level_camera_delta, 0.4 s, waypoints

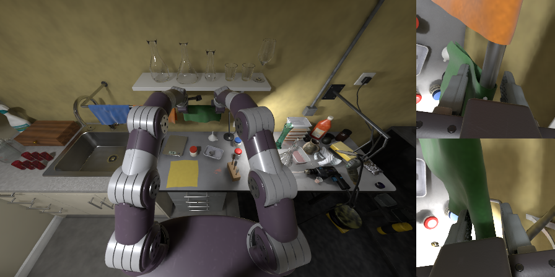R 62 498 690, -1 77 64, -1 -64 77, 43. L -134 497 691, -1 76 64, -1 -64 76, 46. Base. Head 0 48. Camera 1757, 0 75 67, 100 0 0

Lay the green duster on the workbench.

R500501502500500500500 L500502502500500500500 B500500500
